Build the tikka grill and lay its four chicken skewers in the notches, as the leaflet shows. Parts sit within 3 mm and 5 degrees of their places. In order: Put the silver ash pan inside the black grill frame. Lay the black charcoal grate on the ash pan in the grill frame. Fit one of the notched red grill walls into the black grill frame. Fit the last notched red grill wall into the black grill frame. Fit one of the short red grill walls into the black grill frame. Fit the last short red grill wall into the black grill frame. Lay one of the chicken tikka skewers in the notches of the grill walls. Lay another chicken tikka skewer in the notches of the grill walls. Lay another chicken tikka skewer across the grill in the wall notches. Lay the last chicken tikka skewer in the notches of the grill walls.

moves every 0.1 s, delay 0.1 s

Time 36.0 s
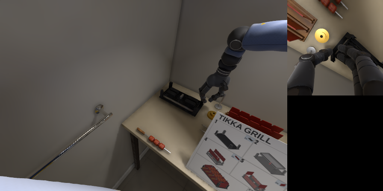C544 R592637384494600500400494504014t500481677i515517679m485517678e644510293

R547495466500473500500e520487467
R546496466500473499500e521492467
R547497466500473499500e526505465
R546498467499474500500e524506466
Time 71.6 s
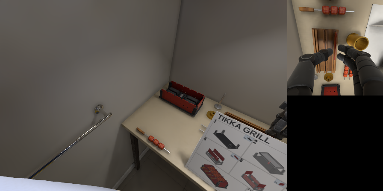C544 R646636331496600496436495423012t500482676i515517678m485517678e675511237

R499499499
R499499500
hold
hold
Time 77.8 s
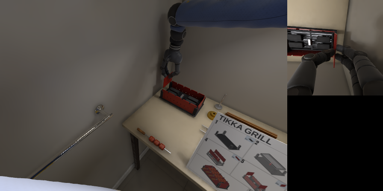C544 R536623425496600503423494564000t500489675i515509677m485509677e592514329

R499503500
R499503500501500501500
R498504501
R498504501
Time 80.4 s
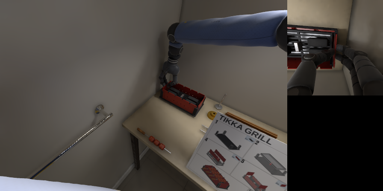C544 R536643427495600505423493564000t500488676i515510678m485509678e594526331

Rt500496500i500504500m500504500
hold
Ri500504500m500504500
R499498499m500503500
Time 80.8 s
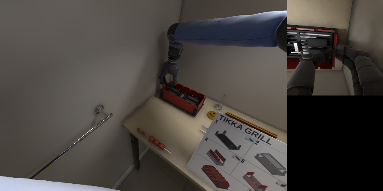C544 R536643427495600506423492564007t500484676i515514678m485513678e594526331

R499492499t500499500
R500485498m500502500
R506480491500496500500t500498500i500501500
R514479481500492501500t500496500i500503500m500503500
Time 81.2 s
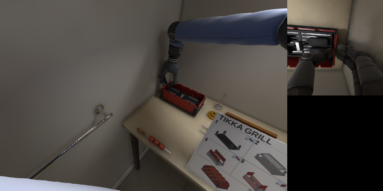C544 R536640426495600506423492564011t500483676i515516678m485516678e595525331

R525482468500487501500t500496501e536481479
R535487459500482501500e545479472
R538492454500480501500e548483469
R539495453500480501500e547488468
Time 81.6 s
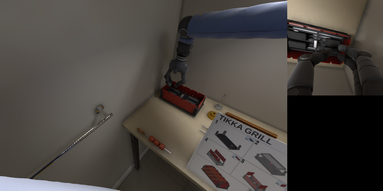C544 R546633415493600506413491548017t500479676i515519678m485519678e610516322

R538498453499479501500e543489467
R538500453499479501500e541490466
R537501453499479501500e538491466
R538501453499479501500e536492465
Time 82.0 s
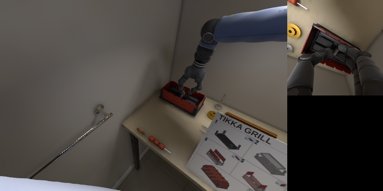C544 R562632395490599504402490519018t500479677i515519678m485519678e629509307

R538503453499478501500e533493465
R538504453499478501500e531495465
R537505454499478501500e527495466
R537508454498478500500e525496467
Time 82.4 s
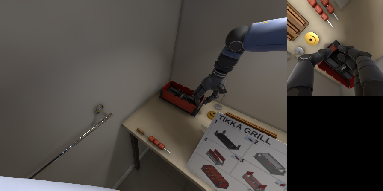C544 R579634375489599500401489487018t500479677i515519678m485519678e645505290

R537510454499478500500e524498467
R536511455499479501500e523499467
R536512455499479501500e528512465
R535512455499478500500e529517464
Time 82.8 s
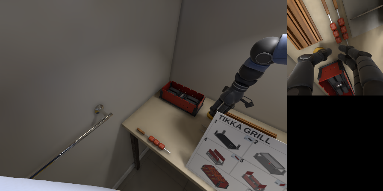C544 R596639355488599496411488456018t500479677i515519678m485519678e656503274

R532513458499480500500e527523467
R529512463498482500500e524524470
R523512471498485500500
R517509478499489500500
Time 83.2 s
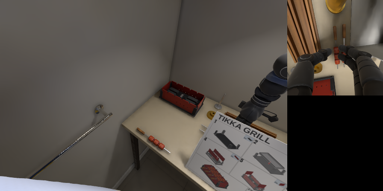C544 R611645337490599491428487431018t500479677i515519678m485519678e668512259

R510505485500493499500
R506503490500496499500
hold
R500500499499499500500
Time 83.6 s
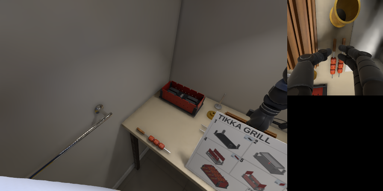C544 R616648330491599490437487423018t500479677i515519678m485519678e671514253

hold
hold
R498498500
hold
R498498500
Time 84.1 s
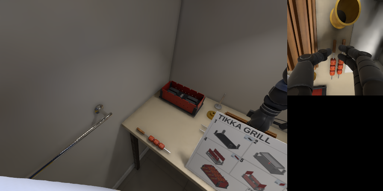C544 R617648329491599489438486423018t500479677i515519678m485519678e671514254

hold
hold
R499498500
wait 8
R499499499
hold
hold
hold
R498504500
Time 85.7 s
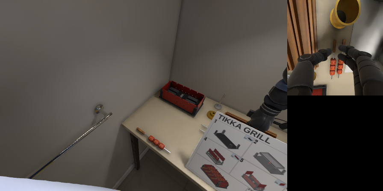C544 R617648329491599489438486423018t500479677i515519678m485519678e671514254

R497510500
R496515499e505519503
R496518499500501500500e508528501
R498519499e506525502
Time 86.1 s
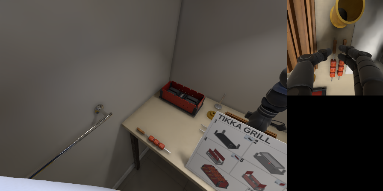C544 R616652329491599489438486423018t500479677i515519678m485519678e672518255

R498517499
R498511500
R498505500t500505500i500497500m500497500
R499502499i500496500m500496500
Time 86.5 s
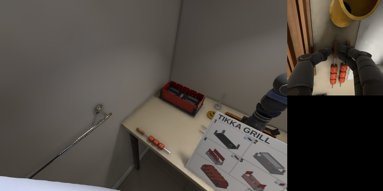C544 R616660329491599489437485423018t500479677i515519678m485519678e673525256

R499502499t500505500m500496500
R499502499t500505500i500496500m500496500
Rt500499500i500501500m500501500
R498502498500500500500t500506497i500495498m500494498
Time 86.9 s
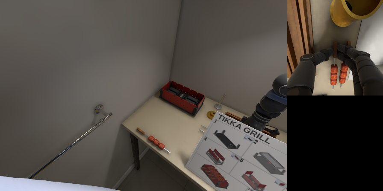C544 R616660330491599489437486423009t500484676i515516678m485516678e673525256

Rt500514493i500489495m500488495
Rt500520491i500484493m500483493
Rt500518492m500485494
Ri500485494
hold
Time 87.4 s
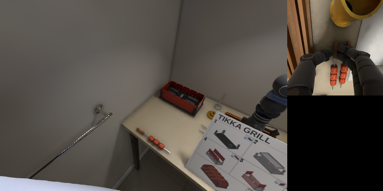C544 R616661329491599490437486423006t500486675i515515677m485515677e673526256

R498499499
R498493500500501500500
R496485502500504500500
R488476508500514500500
R478470515500525500500
